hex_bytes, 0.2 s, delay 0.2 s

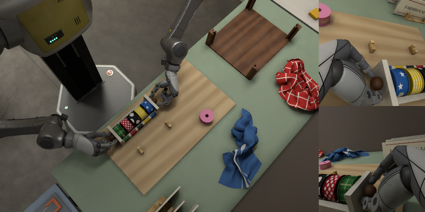R -189 1035 246, 70 61 38, 66 -33 -68, 15, tips 15 28 134, 16 73 135, 7 46 77, -11 44 69. L -10 1038 414, -72 59 -36, -64 -37 67, 16, tips 15 -28 134, 17 -74 136, 7 -46 78, -11 -44 71. Base. Camera 1093, 0 94 35, 100 0 0

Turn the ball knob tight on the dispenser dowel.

8077FB8006F77FA6BDDA18008008007FF80C80E8008008008008008007FF7F78037037FC6B4D71800800800800800800800800800800800800800800800
